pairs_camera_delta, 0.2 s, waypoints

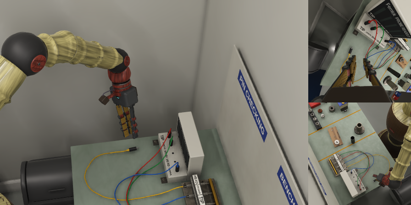R -81 104 1602, 15 87 47, 66 27 -71, 24. Camera 1400, 3 -66 -75

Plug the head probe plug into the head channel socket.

position x=-5 y=+3 z=+7 rotation rx=+6.7 ry=+4.2 rz=+5.2
